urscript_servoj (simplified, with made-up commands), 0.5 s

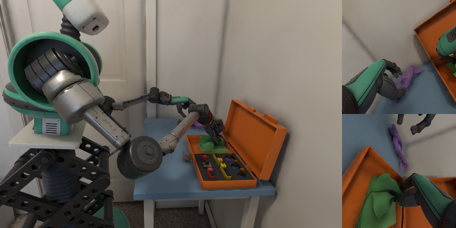R joints 48 25 -44 91 -152 55 158, 637 -75 795, 45 -22 -87, 55 83 7, 0, tips 15 36 126, 25 49 125, 8 50 127, -10 41 60, -22 40 54. L joints 25 29 -32 119 -11 -59 51, 582 123 863, 54 -7 -84, -84 -4 -53, 36, tips 15 -21 124, 24 -72 125, 6 -72 125, -10 -40 66, -21 -40 59. Torso joints 202. Base. Camera 187 -756 1175, 29 90 -31, 95 -30 3
right: servoj([0.8356, 0.4314, -0.7713, 1.5875, -2.6465, 0.9637, 2.7581])
right: rq_move(255)
right: set_thumb([0.015, 0.036, 0.126])
right: set_index([0.025, 0.049, 0.125])
right: set_middle([0.008, 0.050, 0.127])
right: set_ring([-0.010, 0.041, 0.060])
right: set_little([-0.022, 0.040, 0.054])
left: servoj([0.4282, 0.5122, -0.5529, 2.0754, -0.1976, -1.0239, 0.8931])
left: rq_move(161)
left: set_thumb([0.015, -0.021, 0.124])
left: set_index([0.024, -0.072, 0.125])
left: set_middle([0.006, -0.072, 0.125])
left: set_ring([-0.010, -0.040, 0.066])
left: set_little([-0.021, -0.040, 0.059])
set_torso([0.202])
set_base([0.000, 0.000, 0.0000])

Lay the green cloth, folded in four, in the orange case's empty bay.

right: servoj([0.8214, 0.4573, -0.7740, 1.5922, -2.6118, 0.8988, 2.7505])
right: rq_move(254)
right: set_thumb([0.015, 0.048, 0.123])
right: set_index([0.023, 0.045, 0.124])
right: set_middle([0.006, 0.044, 0.124])
right: set_ring([-0.010, 0.041, 0.061])
right: set_little([-0.021, 0.040, 0.054])
left: servoj([0.4279, 0.5117, -0.5533, 2.0746, -0.1989, -1.0237, 0.8934])
left: set_thumb([0.015, -0.022, 0.124])
left: set_ring([-0.010, -0.040, 0.065])
left: set_little([-0.022, -0.040, 0.059])
set_base([0.000, 0.000, 0.0002])
